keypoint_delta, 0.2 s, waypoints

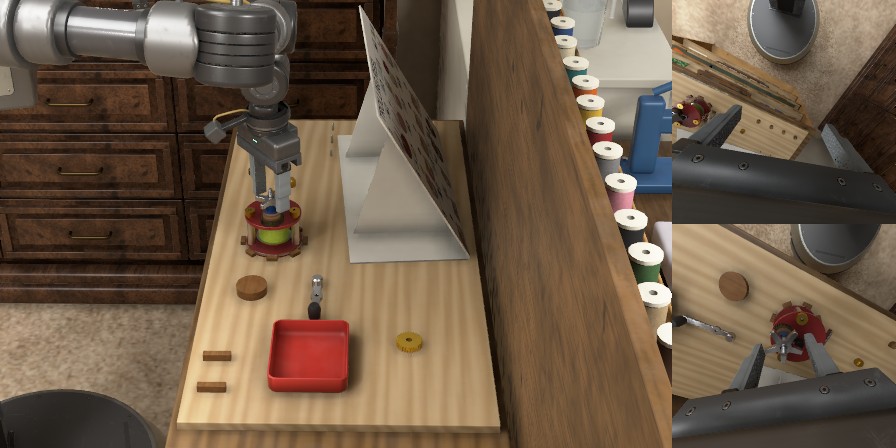R -111 929 1494, 0 100 0, -59 0 81, 55. L -334 763 1767, 0 100 0, -22 0 98, 110. Base. Camera 1912, -1 55 83, 100 1 0

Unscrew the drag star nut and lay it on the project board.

R500500500485500491514500508 L500500500 B500500500
